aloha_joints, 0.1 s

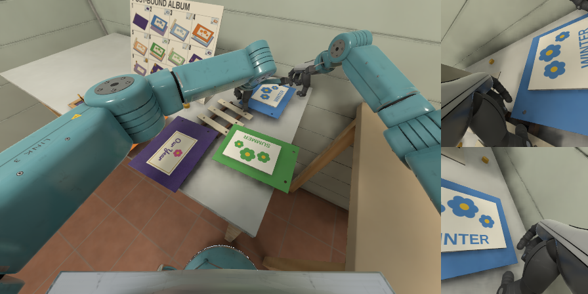R joints 86 32 -50 57 58 -67 4, 738 -299 863, 0 0 -100, 98 20 0, 29, tips 16 17 107, 16 77 107, 6 44 74. L joints 100 -11 -84 54 46 -84 77, 653 -77 863, 0 0 -100, -98 -20 0, 29, tips 16 -17 107, 16 -77 107, 6 -43 74. Torso joints 176. Base. Head 0 54. Camera 200 0 1217, 58 0 -81, 0 -100 0
[1.740, -0.192, -1.470, 0.938, 0.799, -1.461, 1.348, 0.30, 0.016, -0.017, 0.107, 0.016, -0.077, 0.107, 0.006, -0.043, 0.074, 1.497, 0.567, -0.881, 1.000, 1.007, -1.176, 0.070, 0.30, 0.016, 0.017, 0.107, 0.016, 0.077, 0.107, 0.006, 0.044, 0.074, 0.176, 0.000, 0.000, 0.000, 0.001, 0.948]

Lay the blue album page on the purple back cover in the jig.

[1.739, -0.200, -1.469, 0.927, 0.798, -1.458, 1.346, 0.29, 0.016, -0.018, 0.107, 0.016, -0.077, 0.107, 0.006, -0.043, 0.074, 1.496, 0.565, -0.883, 1.007, 1.004, -1.179, 0.077, 0.29, 0.016, 0.019, 0.106, 0.016, 0.077, 0.107, 0.006, 0.044, 0.074, 0.176, 0.000, 0.000, 0.000, 0.002, 0.948]
